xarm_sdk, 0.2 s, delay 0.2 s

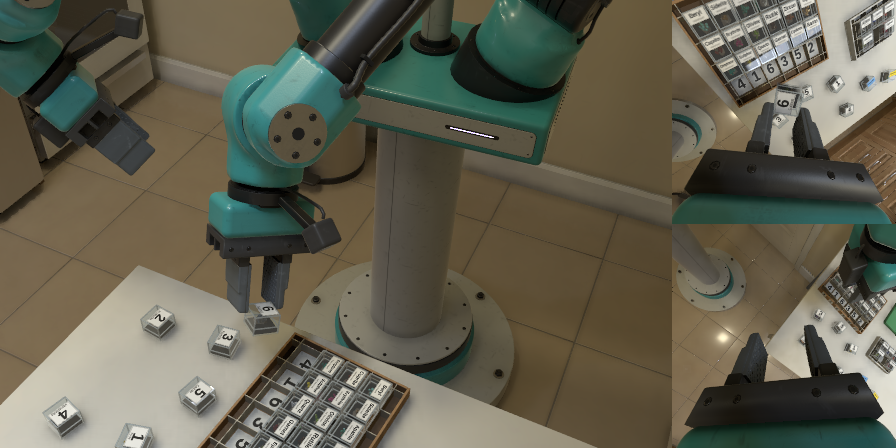R 629 -157 995, -22 60 -77, 70 65 30, 48. L 706 29 916, 43 7 -90, 69 -67 28, 27. Camera 1160 309 1488, -68 -29 -67, -39 92 0
right.set_servo_cartesian([628.5, -157.5, 995.4, 158.5, -34.0, 145.3])
right.set_gripper_position(431)
left.set_servo_cartesian([706.2, 28.6, 916.2, 162.9, -19.9, 51.9])
left.set_gripper_position(243)

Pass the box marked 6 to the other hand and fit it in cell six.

right.set_servo_cartesian([628.8, -157.1, 995.4, 158.5, -34.0, 145.3])
left.set_servo_cartesian([725.7, 36.0, 907.1, 166.0, -11.7, 66.2])
left.set_gripper_position(2)
